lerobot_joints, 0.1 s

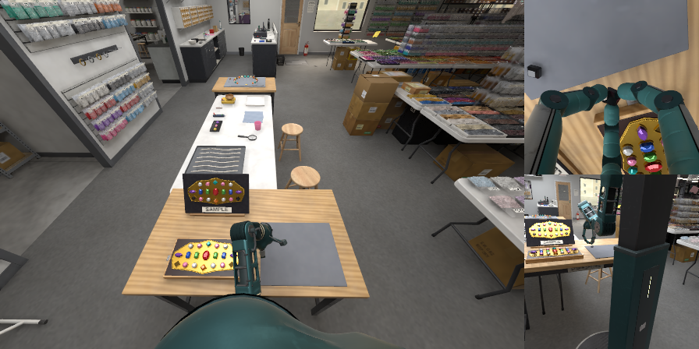R joints 11 2 113 -34 -91 -129, 400 -125 78, 0 -1 -100, -35 94 -1, 16, tips 0 -14 152, 15 8 152, -15 8 152. Torso joints 791. Base. Head -19 45. Camera 107 -27 833, 67 -23 -71, -33 -94 0
{"j1.pos": 10.8, "j2.pos": 2.2, "j3.pos": 112.5, "j4.pos": -33.7, "j5.pos": -90.7, "j6.pos": -129.3, "grip.pos": 10, "thumb_x.pos": 0.0, "thumb_y.pos": -14.4, "thumb_z.pos": 151.7, "index_x.pos": 14.5, "index_y.pos": 8.4, "index_z.pos": 152.2, "middle_x.pos": -14.7, "middle_y.pos": 8.5, "middle_z.pos": 152.1, "t1.pos": 791.5, "forward.pos": 0.0, "left.pos": 0.0, "turn_left.pos": 0.0, "pan.pos": -19.4, "tilt.pos": 45.0}

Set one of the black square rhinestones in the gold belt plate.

{"j1.pos": -1.0, "j2.pos": 3.6, "j3.pos": 112.2, "j4.pos": -37.5, "j5.pos": -97.6, "j6.pos": -121.6, "grip.pos": 1, "thumb_x.pos": 0.0, "thumb_y.pos": -5.5, "thumb_z.pos": 147.6, "index_x.pos": 0.8, "index_y.pos": 0.3, "index_z.pos": 145.0, "middle_x.pos": -1.2, "middle_y.pos": 0.6, "middle_z.pos": 145.0, "t1.pos": 791.5, "forward.pos": -0.1, "left.pos": 0.0, "turn_left.pos": 0.0, "pan.pos": -19.4, "tilt.pos": 45.0}
